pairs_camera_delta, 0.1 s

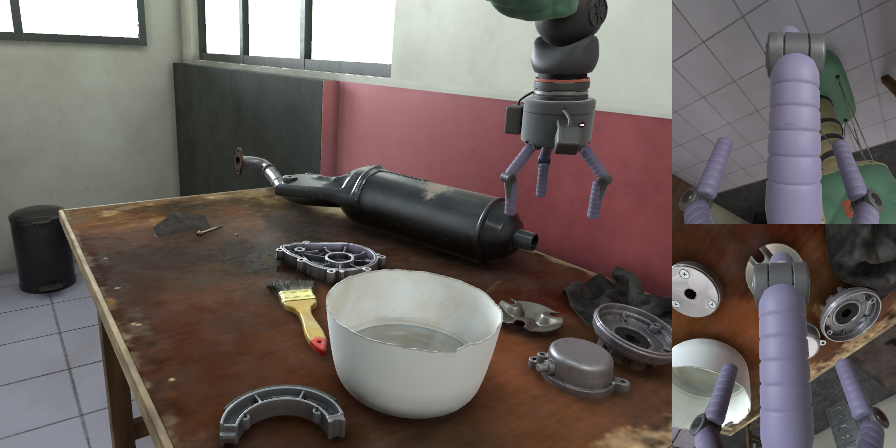R 282 -19 709, 3 94 34, 95 -13 28, 102. L -740 -82 708, -4 95 30, 85 -13 52, 102. Camera 360, 4 -95 -31

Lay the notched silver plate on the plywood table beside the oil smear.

R: position x=+0 y=+2 z=+0 | L: position x=+0 y=+2 z=+1 rotation rx=+0.1 ry=+0.0 rz=+0.0
